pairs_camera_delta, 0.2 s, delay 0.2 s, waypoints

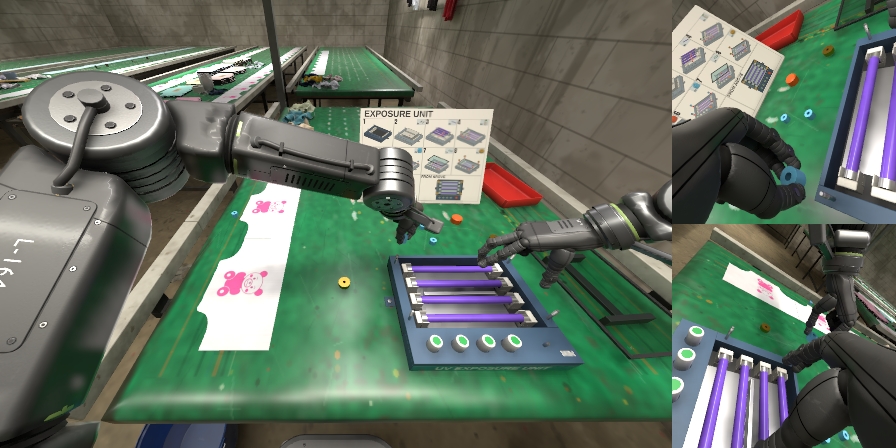R 304 81 384, -15 76 63, -91 -36 22, 81, tips 12 -10 103, 20 88 105, 5 89 105, -8 34 56, -18 33 50. L 144 26 478, 0 74 67, -64 52 -57, 10, tips 13 -27 104, 20 -48 105, 5 -49 105, -9 -36 47, -18 -35 42. Base. Head 0 42. Camera 471, 0 -74 -67

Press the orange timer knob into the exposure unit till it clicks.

R: position x=-12 y=-40 z=+52 rotation rx=-5.3 ry=+12.0 rz=+11.1 thumb thumb_x=+0 thumb_y=+0 thumb_z=+0 index index_x=+0 index_y=+1 index_z=+0 middle middle_x=+0 middle_y=+0 middle_z=+0 ring ring_x=+0 ring_y=+0 ring_z=+0 little little_x=+0 little_y=+0 little_z=+0 | L: position x=+0 y=+0 z=+1 rotation rx=+0.1 ry=-0.1 rz=+0.1 grip=-10 thumb thumb_x=+3 thumb_y=-14 thumb_z=-4 index index_x=-2 index_y=+8 index_z=-3 middle middle_x=+0 middle_y=+6 middle_z=-2 ring ring_x=+0 ring_y=+1 ring_z=+1 little little_x=+1 little_y=+1 little_z=+1 | base forward=+0 left=+0 turn_left=+0.0 | head pan=-0.1 tilt=+0.0
